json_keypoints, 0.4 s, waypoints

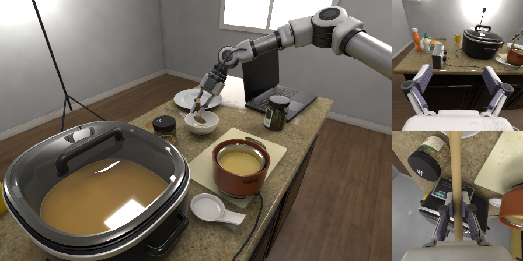R 556 -647 177, 55 22 -80, -75 55 -37, 13. L 601 344 274, 62 -78 -7, -77 -63 7, 96. Camera 661 90 587, -11 -82 -55, -99 14 -1
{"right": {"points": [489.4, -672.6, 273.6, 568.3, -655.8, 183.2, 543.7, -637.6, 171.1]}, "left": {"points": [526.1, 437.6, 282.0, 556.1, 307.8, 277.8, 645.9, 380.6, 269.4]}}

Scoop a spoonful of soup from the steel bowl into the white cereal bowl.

{"right": {"points": [478.6, -700.0, 277.9, 561.0, -671.3, 194.9, 547.3, -658.3, 188.2]}, "left": {"points": [526.4, 438.3, 281.6, 556.4, 308.6, 277.4, 646.3, 381.5, 269.1]}}
